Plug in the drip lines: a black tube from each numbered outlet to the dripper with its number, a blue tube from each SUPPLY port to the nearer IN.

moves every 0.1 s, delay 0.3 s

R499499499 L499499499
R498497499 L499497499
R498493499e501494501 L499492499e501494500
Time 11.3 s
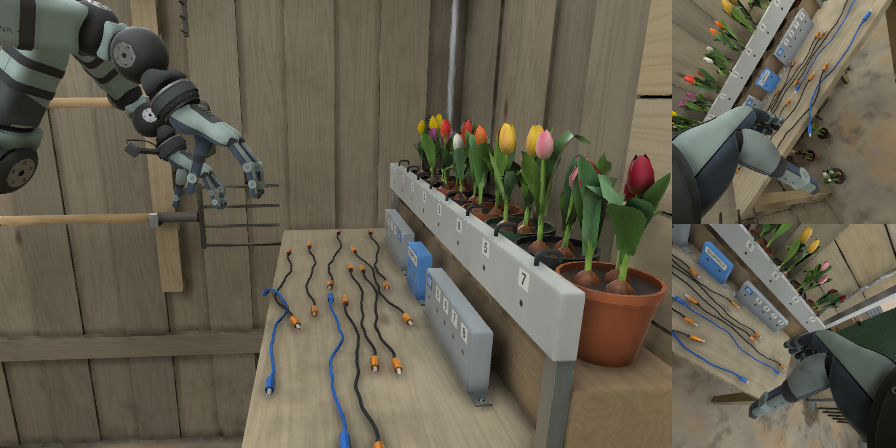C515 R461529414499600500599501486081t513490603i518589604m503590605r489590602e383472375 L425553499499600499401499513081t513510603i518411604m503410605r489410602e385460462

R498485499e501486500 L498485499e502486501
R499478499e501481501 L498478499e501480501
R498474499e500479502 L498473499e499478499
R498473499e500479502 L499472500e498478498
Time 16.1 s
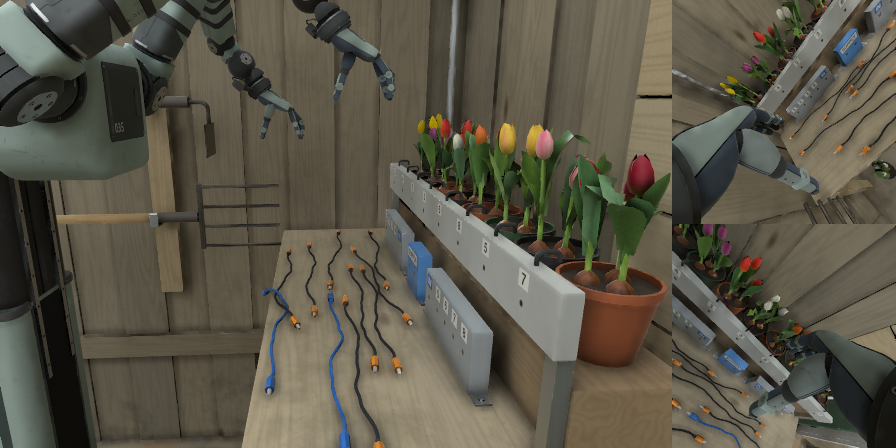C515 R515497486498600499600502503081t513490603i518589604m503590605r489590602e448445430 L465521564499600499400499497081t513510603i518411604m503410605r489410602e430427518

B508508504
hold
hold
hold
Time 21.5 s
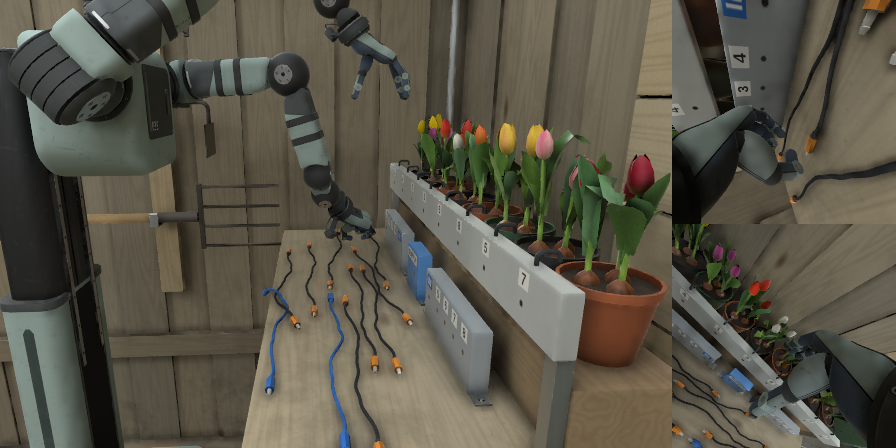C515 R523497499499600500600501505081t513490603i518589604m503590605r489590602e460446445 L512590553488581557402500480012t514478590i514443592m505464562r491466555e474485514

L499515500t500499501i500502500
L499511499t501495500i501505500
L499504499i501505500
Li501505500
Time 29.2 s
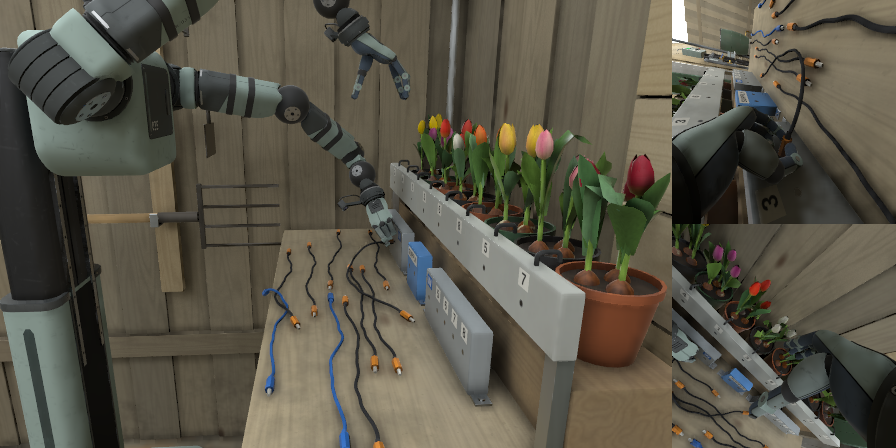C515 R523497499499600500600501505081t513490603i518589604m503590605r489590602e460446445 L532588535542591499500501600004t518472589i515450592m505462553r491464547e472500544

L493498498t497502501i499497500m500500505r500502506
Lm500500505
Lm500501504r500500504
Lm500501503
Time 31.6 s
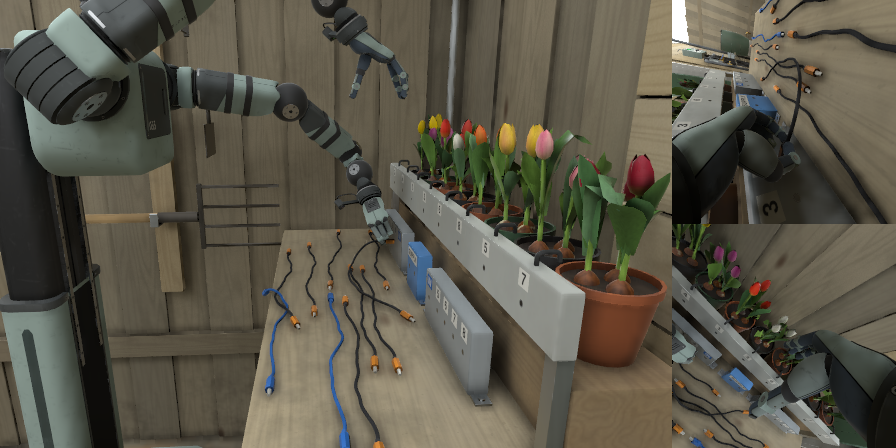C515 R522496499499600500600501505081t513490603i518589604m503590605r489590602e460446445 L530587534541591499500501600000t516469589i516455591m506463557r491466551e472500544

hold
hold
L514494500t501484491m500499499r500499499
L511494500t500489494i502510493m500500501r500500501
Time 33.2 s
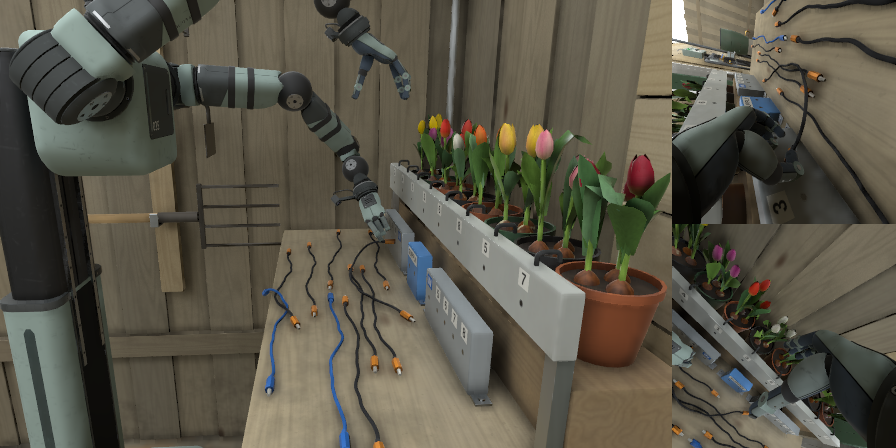C515 R523497499499600500600501505081t513490603i518589604m503590605r489590602e460445445 L527584534542591500499500600013t514479590i514442592m506464562r491467555e474492539

L476493501501482498500
L481493506501482498500e499487487
L488494512501482498500
L495495517501481498500
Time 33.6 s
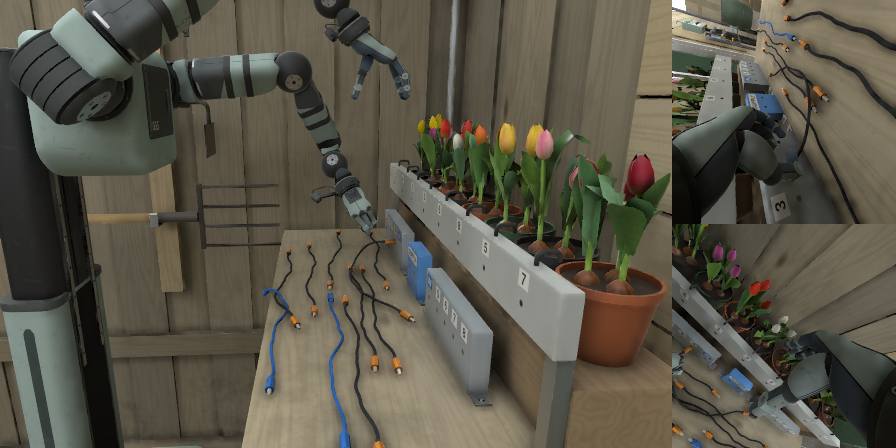C515 R523497499499600500600501505081t513490603i518589604m503590605r489590602e460446445 L518580534543590509479501598012t514478590i514443592m506464562r491467556e474481532

L499496519501481498500
L500497519501482498500
L500500518501482498500
L500501519501481498500
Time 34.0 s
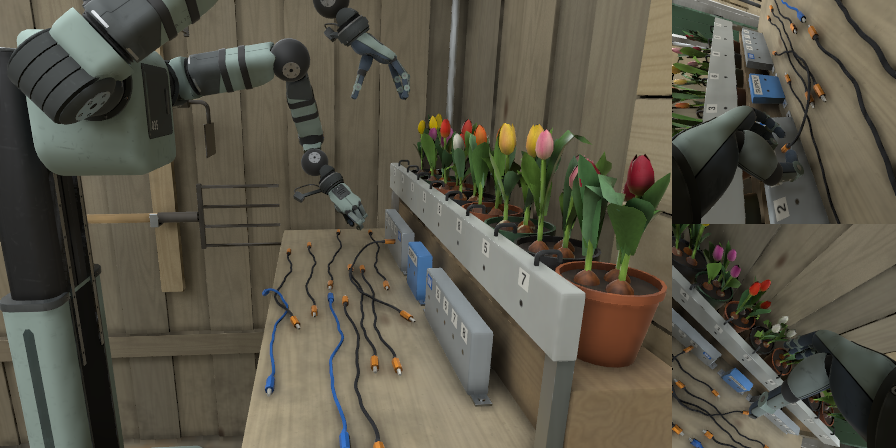C515 R523497499499600500600501505081t513490603i518589604m503590605r489590602e460445445 L512578539542588522453500588012t514478590i514443592m506464562r491467556e473476528

L501502524502481499500
L501503529502482499500
L501503530502482498500
L500504529502481498500
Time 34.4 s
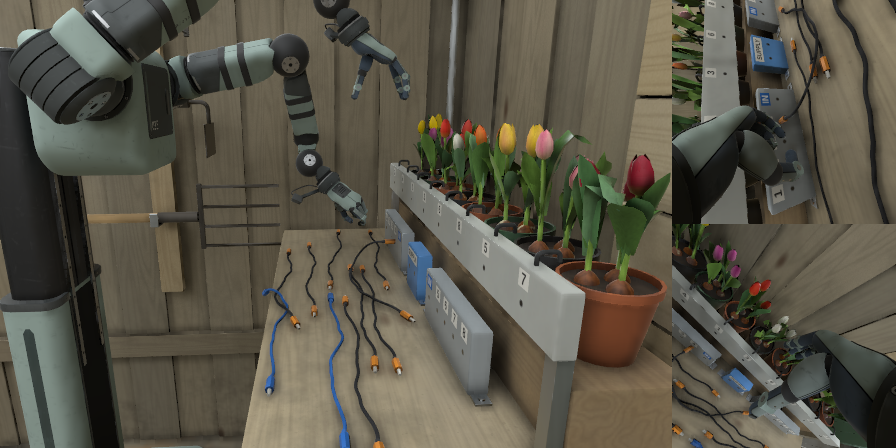C515 R523497499499600500600501505081t513490603i518589604m503590605r489590602e460445445 L512578548536587534431500572012t514478590i514443592m506464562r491467556e473474528

L501503527502481499500
L501503526502481499500
L501502526503481499500
L501503527503482500500
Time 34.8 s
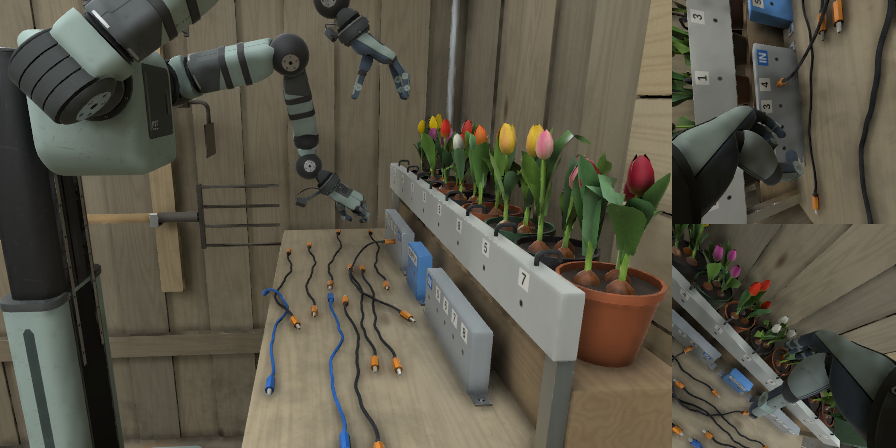C515 R523497499499600500600501505081t513490603i518589604m503590605r489590602e460445445 L513580561527585545414500551012t514478590i514443592m506464562r491467556e473473530

L503504527502482500500
L505505526502481500500
L507505523503481500500
L509505522503483499500
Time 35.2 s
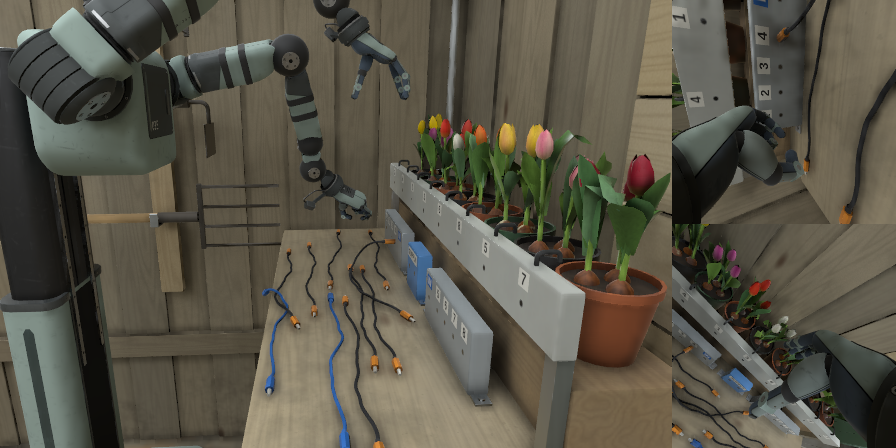C515 R523497499499600500600501505081t513490603i518589604m503590605r489590602e460445445 L513581573514583554403500526012t514478590i514443592m506464562r491467556e473474533

L517510524502489499500
L526514526
L524512522
L517508514
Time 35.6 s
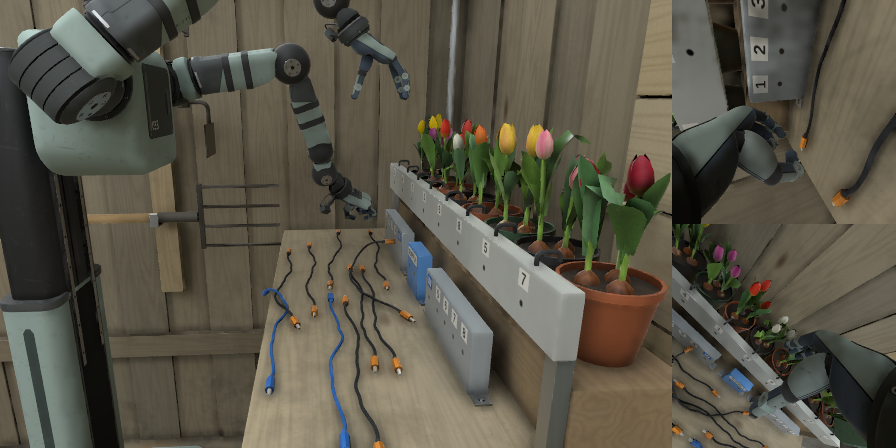C515 R523497499499600500600501505081t513490603i518589604m503590605r489590602e460445445 L516584584499581558400500499012t514478590i514443592m506464562r491467556e473479536

L509503505
L503500500
hold
L499499499
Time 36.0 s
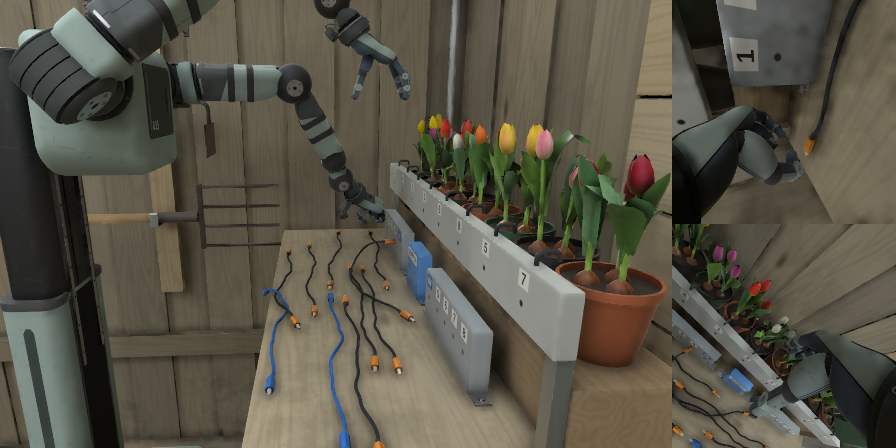C515 R523497500499600500600501505081t513490603i518589604m503590605r489590602e460445445 L526590594497581559400500495012t514478590i514443592m506464562r491467556e473489541

hold
hold
L496508501500502500500
L494517502500504500500
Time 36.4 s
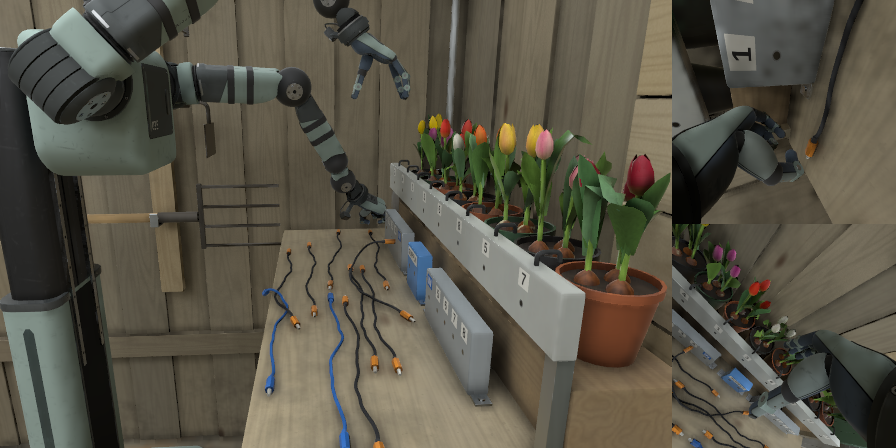C515 R523497499499600500600501505081t513490603i518589604m503590605r489590602e460445444 L527590594497581559400500495012t514478590i514443592m506464562r491467556e473490542

L494519501
L497515500t500499500i500502500
L499510499t501496500i501505500
L499504499t501496500i501505500
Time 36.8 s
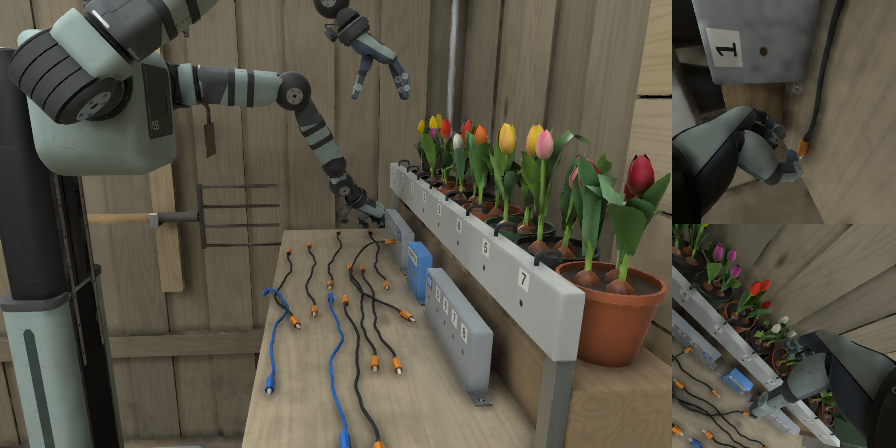C515 R523497499499600500600501505081t513490603i518589604m503590605r489590602e460445445 L526594595499581559400500498012t514478590i514443592m506464562r491467556e473494543

L499500498t501496500i501505500
Li500505500
Lt500498500i500505500
Lt500498500i501505500
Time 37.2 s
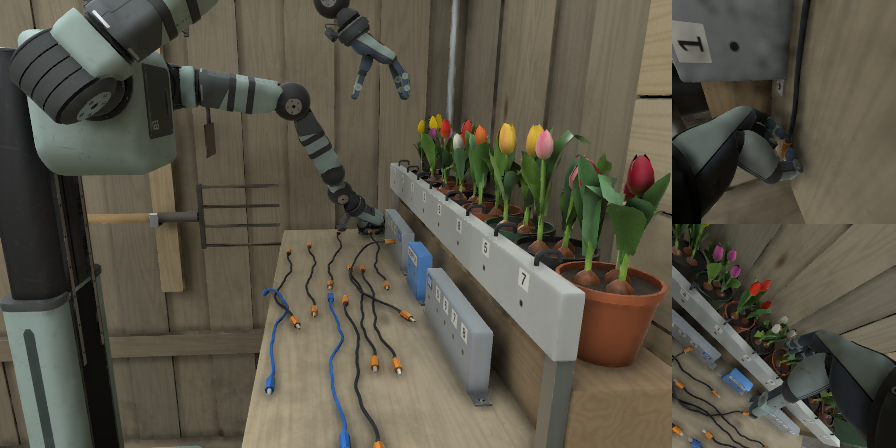C515 R523497499499600500600501505081t513490603i518589604m503590605r489590602e460445444 L526599595499581559400500499008t514476590i515447592m506464562r491467556e472498543

Lt500500499i500502499
Lt500496497i501505496m500499498r500499498
Lt501491495i502509494m500500497r500500497
L498500499t501490496
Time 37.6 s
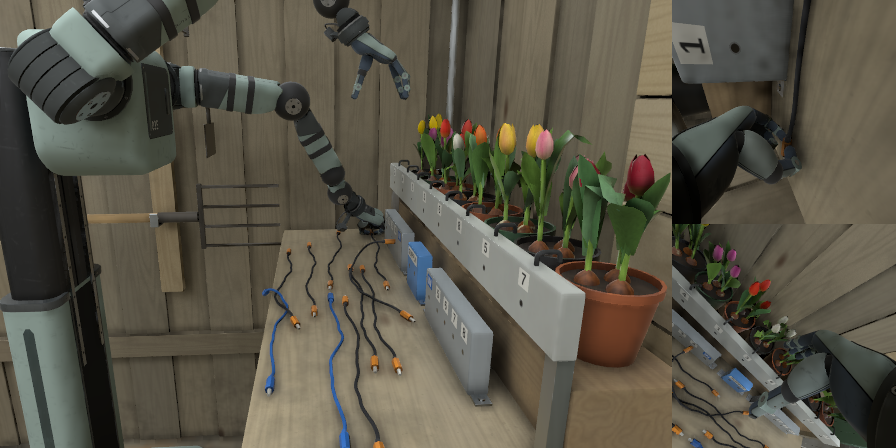C515 R523497499499600500600501505081t513490603i518589604m503590605r489590602e460445445 L526599595499581559400500499004t515473591i515451592m506464562r491467556e472499543

Lt501490496i502510495m500500497r500500498
Lr500500498
Lt501490496m500500497r500500498
Li501511495r500500498
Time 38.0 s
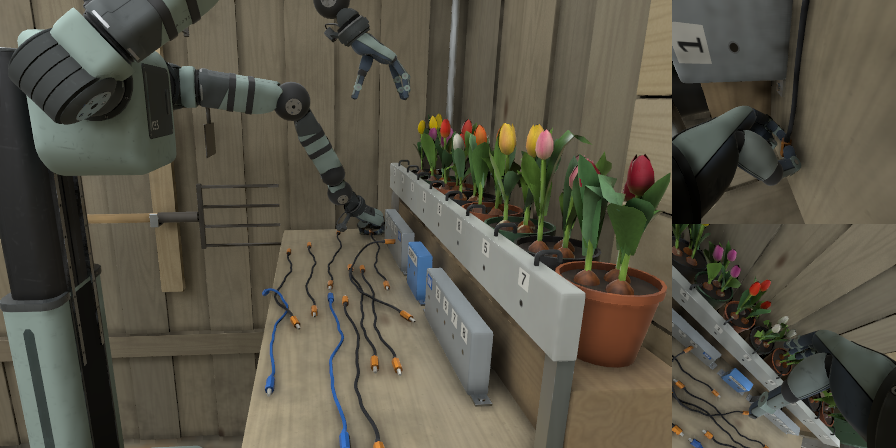C515 R523497499499600500600501505081t513490603i518589604m503590605r489590602e460445445 L526599595499581559400500499003t515473589i516451591m506464559r491466553e472499543

L498500499t502487494i502513493m500500497r500500498
L498495500t503479487i504520486r500499498
L497490501500502500500t504475483i506523481m500499498r500499498
L492485500500506499500t503476484i505522482
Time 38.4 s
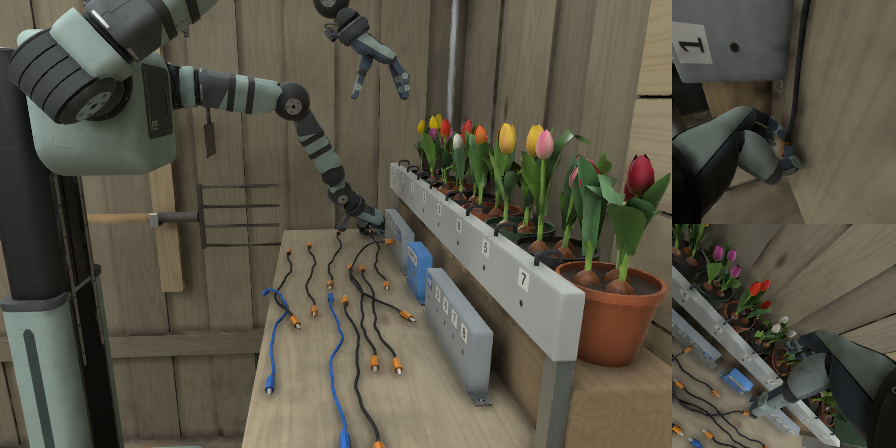C515 R523497499499600500600501505081t513490603i518589604m503590605r489590602e460445445 L526599595499581559400500499002t515473590i516452591m506464556r491466551e472499543

L485483498499510499500t503480488i505519486m500499498r500499498
L481480497499515499500t502485493i503516490r500499498
L479478495498518499500t502489495i503513493m500499498
L480478490498518499500t502486493i503515490m500500499r500499499
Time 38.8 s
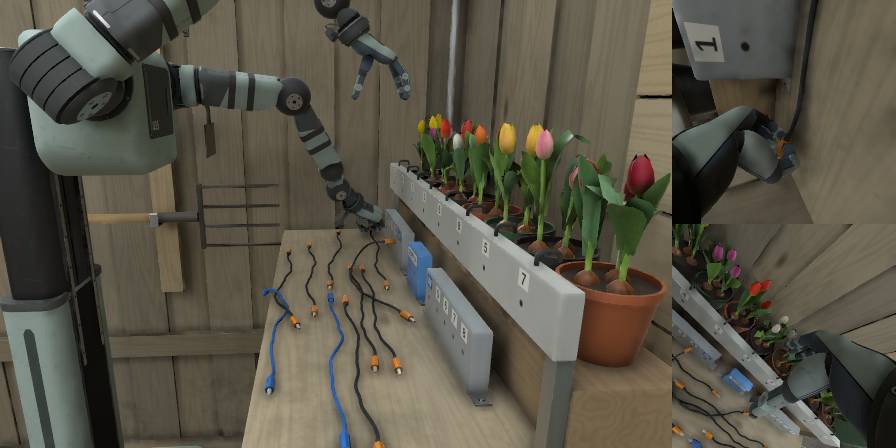C515 R523497499499600500600501505081t513490603i518589604m503590605r489590602e460445445 L524596595502581558400500503000t515471589i516452591m506463554r491465548e473494544

L482479485498518499500t502483490i504518487r500499500
L485479479498519499500t503480488i505520485m500500501
L486479475497519499500t503478486i505522483
L488479472497519499500t504476484i506523480
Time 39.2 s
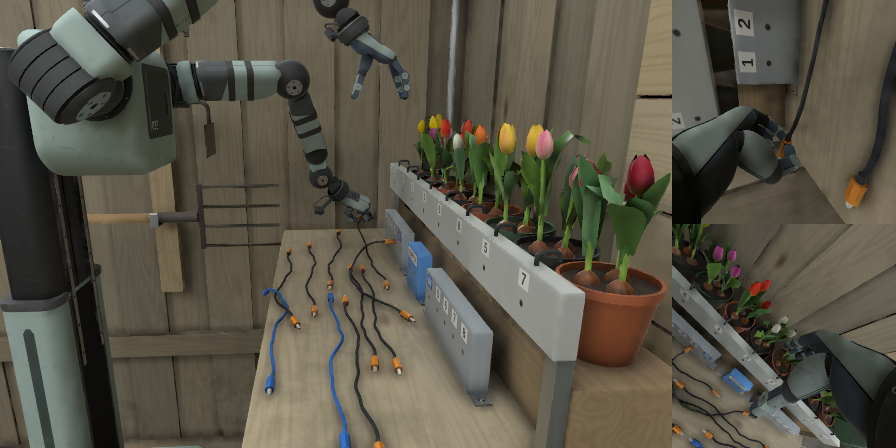C515 R523497499499600500600501505081t513490603i518589604m503590605r489590602e460445444 L517587593517582554404502526002t515471590i515452592m506462551r491464546e472485544

L490481471497519500500t504475483i506524479
L492483470497519500500
L494485470498519500500e498495506
L495489470498519500500e495490514
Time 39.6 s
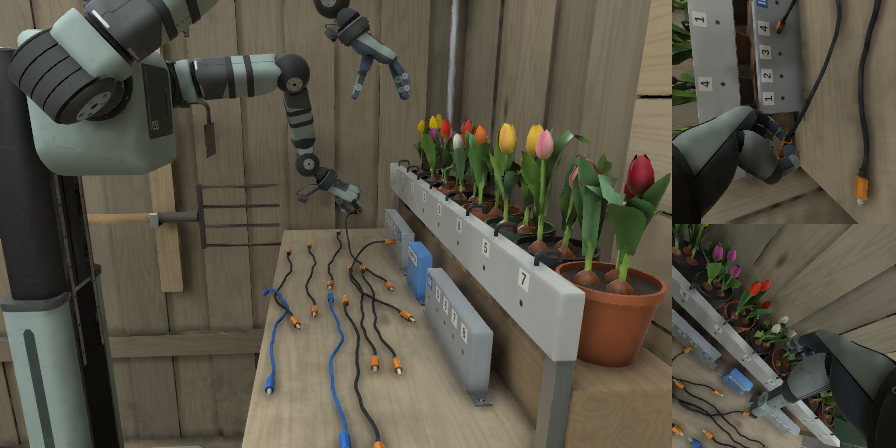C515 R523497499499600500600501505081t513490603i518589604m503590605r489590602e460445444 L512579583532584545414505551001t515471590i515453592m506462552r491463546e473482542

L497492471497519500500e494491517
L500495472497519500500e494492516
L503497471498519500500t503479486i505521482e494494515
L507500469498519501500t503483490i504518487m500500499r500500499e495496512
